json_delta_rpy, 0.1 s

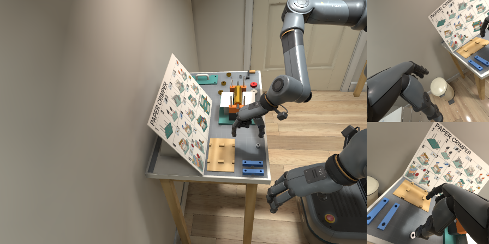R 570 108 887, 2 5 -100, 99 -17 1, 52, tips 17 0 123, 28 93 125, 6 44 75, -13 40 67. L 479 427 998, 0 0 -100, -100 -1 0, 96, tips 17 13 122, 29 -106 123, 6 -107 125, -18 -107 121. Base. Camera 641 777 1609, 17 -70 -69, -99 -10 -14

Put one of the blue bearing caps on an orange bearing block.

{"right": {"position": {"x": -3.6, "y": 17.9, "z": -11.4}, "grip": 0.55}}
